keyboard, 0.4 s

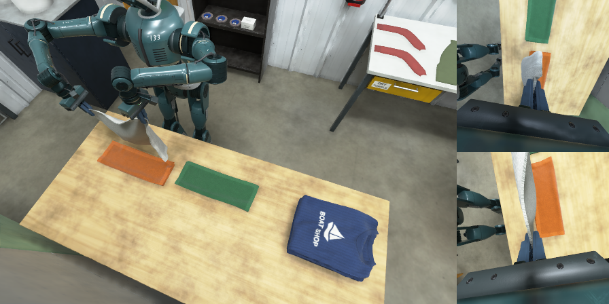R -665 837 662, 34 93 -12, -33 0 -94, 3. L -352 718 529, -2 100 -3, -46 -3 -89, 3. Base. Camera 1936, -2 88 47, 100 3 0

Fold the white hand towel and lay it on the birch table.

R> a17 r22 i4 e2 j11 x2 L> d3 f57 w1 k1 q4 l5 x3
